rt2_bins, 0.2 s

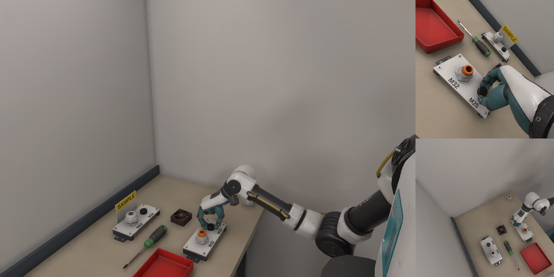R 527 -320 38, -1 0 -100, 96 29 -1, 19, tips 14 29 124, 24 64 125, 6 64 125, -10 40 62, -21 39 55. Base. Camera 147 415 693, 44 -82 -37, -88 -48 1

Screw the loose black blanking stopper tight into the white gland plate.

0 128 128 128 127 128 47 244 128 129 127 128 127 127 128 127 127 128 128 127 128 128 127 128 128 128
